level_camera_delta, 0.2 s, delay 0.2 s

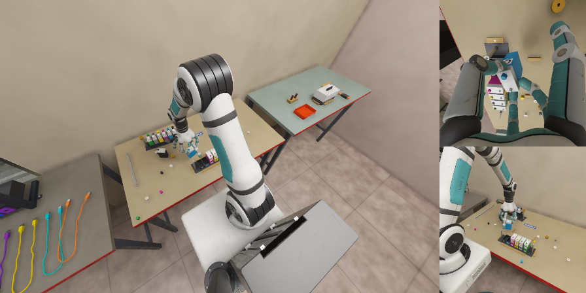R -180 723 502, 8 99 -9, 43 5 90, 40, tips 0 -30 146, 90 -29 145, 11 16 142, -19 30 147, -89 -29 145. Base. Camera 861, 0 82 58, 100 0 0

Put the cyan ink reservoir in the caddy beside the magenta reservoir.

R535474485504423496485t500512495i499500500m500500500r507483494l500500500 B500500500
